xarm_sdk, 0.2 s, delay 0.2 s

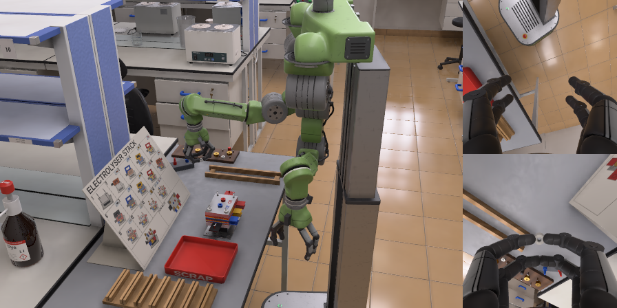R 469 -197 122, -4 -13 -99, 89 45 -10, 10, tips 18 -13 130, 18 13 130, -18 6 127, -18 -7 128. L 113 347 131, 0 0 -100, -83 56 0, 93, tips 18 54 147, 18 -54 147, -18 -55 146, -18 55 147. Base. Camera 180 1517 1076, 8 -88 -48, -100 -8 -4
right.set_servo_cartesian([469.4, -196.8, 121.5, -174.5, 5.8, 117.3])
right.set_gripper_position(65)
right.move_thumb(18.4, -13.1, 130.5)
right.move_index(18.4, 12.6, 130.3)
right.move_middle(-18.4, 5.9, 127.5)
right.move_ring(-18.4, -6.6, 127.6)
left.set_servo_cartesian([113.4, 347.2, 131.0, 179.9, 0.0, -123.9])
left.set_gripper_position(624)
left.move_thumb(18.4, 54.2, 146.6)
left.move_index(18.4, -54.4, 146.7)
left.move_middle(-18.4, -54.6, 146.5)
left.move_ring(-18.4, 54.8, 146.5)
base.move(0.0, 0.0, 0.0)

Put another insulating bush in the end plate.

right.set_servo_cartesian([443.9, -85.2, 130.7, -176.6, 2.6, 142.8])
right.set_gripper_position(0)
right.move_thumb(18.4, -6.7, 127.4)
right.move_index(18.4, 3.4, 125.2)
right.move_middle(-18.4, 2.0, 124.8)
right.move_ring(-18.4, -2.3, 125.1)
left.set_servo_cartesian([113.3, 347.1, 131.0, 179.9, 0.0, -123.9])
left.set_gripper_position(626)
left.move_thumb(18.4, 54.1, 146.6)
left.move_index(18.4, -54.9, 146.6)
left.move_middle(-18.4, -55.1, 146.4)
left.move_ring(-18.4, 55.5, 146.4)
